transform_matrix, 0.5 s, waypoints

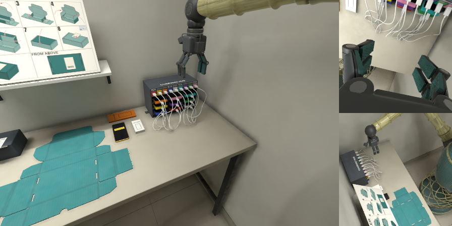R 792 -75 308, -1 0 -100, 44 -90 0, 91. Base. Camera 138 2 532, 83 3 -56, 3 -100 0
matrix: 0.897 0.442 -0.009 0.792 0.442 -0.897 -0.004 -0.075 -0.010 -0.001 -1.000 0.308; gripper: 0.091
base: 0.000 0.000 0.000

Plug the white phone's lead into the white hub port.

matrix: 0.896 0.444 -0.003 0.783 0.444 -0.896 0.000 -0.079 -0.002 -0.002 -1.000 0.324; gripper: 0.090
